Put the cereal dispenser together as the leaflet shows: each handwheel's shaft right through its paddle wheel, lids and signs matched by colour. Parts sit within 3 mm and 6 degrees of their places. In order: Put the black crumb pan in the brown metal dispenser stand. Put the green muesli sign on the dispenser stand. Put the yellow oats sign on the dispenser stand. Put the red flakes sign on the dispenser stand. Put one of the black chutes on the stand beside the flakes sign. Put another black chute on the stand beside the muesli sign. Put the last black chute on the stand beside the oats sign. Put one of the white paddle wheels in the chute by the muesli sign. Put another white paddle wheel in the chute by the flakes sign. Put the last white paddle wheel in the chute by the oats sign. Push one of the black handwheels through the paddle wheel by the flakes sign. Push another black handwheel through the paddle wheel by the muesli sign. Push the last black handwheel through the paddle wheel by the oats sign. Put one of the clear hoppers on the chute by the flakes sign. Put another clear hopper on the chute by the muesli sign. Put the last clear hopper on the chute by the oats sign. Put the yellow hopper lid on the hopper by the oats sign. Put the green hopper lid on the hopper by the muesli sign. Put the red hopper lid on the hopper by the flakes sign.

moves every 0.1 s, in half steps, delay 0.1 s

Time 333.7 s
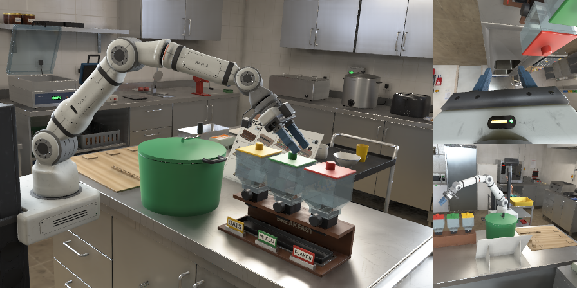C514 R558569532562569463552500586060e434517581

done
